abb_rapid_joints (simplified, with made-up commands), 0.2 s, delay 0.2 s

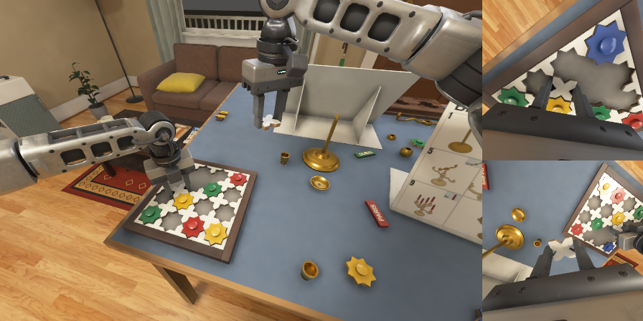R joints 102 33 -84 89 100 -103 43, 470 -141 235, 1 1 -100, -26 96 0, 40. L joints 80 26 -92 84 -98 83 77, 486 100 22, 0 0 -100, 31 -95 0, 40. Torso joints 364. Base. Camera 122 -15 443, 73 -13 -67, -18 -98 0
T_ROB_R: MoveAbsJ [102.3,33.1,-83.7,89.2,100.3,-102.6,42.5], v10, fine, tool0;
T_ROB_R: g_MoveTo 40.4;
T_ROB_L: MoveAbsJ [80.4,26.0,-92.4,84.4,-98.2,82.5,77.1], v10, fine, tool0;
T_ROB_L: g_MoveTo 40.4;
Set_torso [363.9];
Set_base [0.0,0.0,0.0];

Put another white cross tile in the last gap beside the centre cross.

T_ROB_R: MoveAbsJ [102.3,33.1,-83.7,89.1,100.3,-102.6,42.5], v10, fine, tool0;
T_ROB_R: g_MoveTo 30.6;
T_ROB_L: MoveAbsJ [80.3,25.9,-92.4,84.4,-98.2,82.5,76.7], v10, fine, tool0;
T_ROB_L: g_MoveTo 53.0;
